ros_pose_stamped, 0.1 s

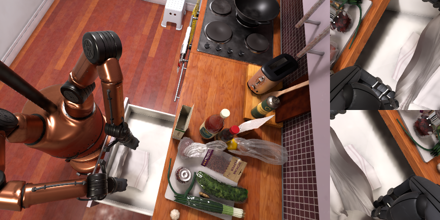R 456 119 927, -23 -32 -92, 53 76 -39, 0, tips 12 30 106, 19 41 105, 3 42 106, -11 39 102. L 330 241 927, -33 -22 -92, -75 -53 39, 0, tips 13 -29 105, 17 -42 105, 4 -40 105, -10 -39 102. Camera 549 261 1833, -29 24 -93, 52 85 6
right_pose: {position: {x: 0.4564, y: 0.1189, z: 0.9269}, orientation: {x: -0.294, y: -0.935, z: 0.188, w: 0.062}}
right_gripper: {position: 0.0000}
right_thumb: {thumb_x: 0.0122, thumb_y: 0.0301, thumb_z: 0.1059}
right_index: {index_x: 0.0187, index_y: 0.0414, index_z: 0.1052}
right_middle: {middle_x: 0.0035, middle_y: 0.0418, middle_z: 0.1056}
right_ring: {ring_x: -0.0108, ring_y: 0.0385, ring_z: 0.1018}
left_pose: {position: {x: 0.3304, y: 0.2413, z: 0.9272}, orientation: {x: 0.869, y: -0.453, z: -0.096, w: 0.177}}
left_gripper: {position: 0.0000}
left_thumb: {thumb_x: 0.0125, thumb_y: -0.0289, thumb_z: 0.1046}
left_index: {index_x: 0.0173, index_y: -0.0417, index_z: 0.1052}
left_middle: {middle_x: 0.0036, middle_y: -0.0401, middle_z: 0.1050}
left_ring: {ring_x: -0.0102, ring_y: -0.0385, ring_z: 0.1019}

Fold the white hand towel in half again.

right_pose: {position: {x: 0.4609, y: 0.1230, z: 0.9791}, orientation: {x: -0.294, y: -0.938, z: 0.171, w: 0.057}}
right_thumb: {thumb_x: 0.0145, thumb_y: 0.0534, thumb_z: 0.0969}
right_index: {index_x: 0.0165, index_y: 0.0303, index_z: 0.1005}
right_middle: {middle_x: 0.0040, middle_y: 0.0358, middle_z: 0.1027}
right_ring: {ring_x: -0.0108, ring_y: 0.0392, ring_z: 0.1021}
left_pose: {position: {x: 0.3347, y: 0.2457, z: 0.9792}, orientation: {x: 0.871, y: -0.456, z: -0.087, w: 0.162}}
left_thumb: {thumb_x: 0.0144, thumb_y: -0.0471, thumb_z: 0.0976}
left_index: {index_x: 0.0165, index_y: -0.0302, index_z: 0.1000}
left_middle: {middle_x: 0.0040, middle_y: -0.0363, middle_z: 0.1028}
left_ring: {ring_x: -0.0102, ring_y: -0.0385, ring_z: 0.1020}
